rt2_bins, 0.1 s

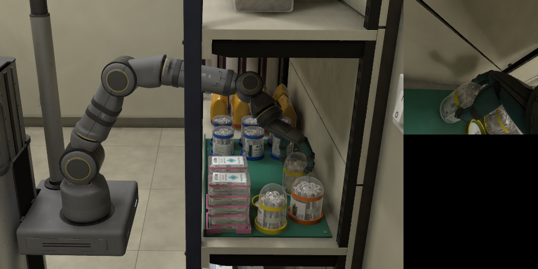R 601 -140 69, 15 -14 -98, 69 -69 21, 54, tips 13 7 105, 18 73 105, 3 74 105. Base. Camera 399 -1247 631, -2 92 -40, 100 2 0

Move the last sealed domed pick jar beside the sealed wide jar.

0 120 121 132 128 128 128 130 128 128 128 128 128 128 128 128 128 128 128 128
